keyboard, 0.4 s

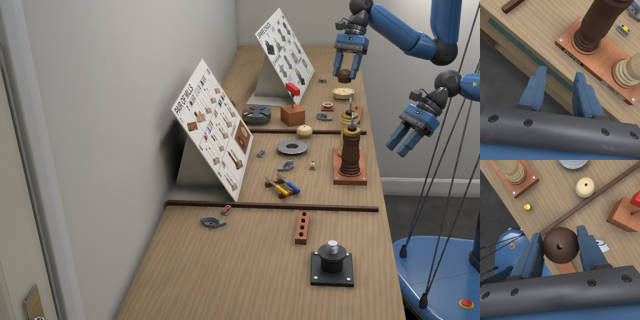R 310 608 1805, -27 87 -41, -84 0 54, 48. L 403 711 1464, -64 70 -30, -42 0 91, 38. Base. Camera 1614, -2 45 89, 100 4 0

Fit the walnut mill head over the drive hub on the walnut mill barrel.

R> a9 r32 s105 q5 x10 L> d2 f3 s3
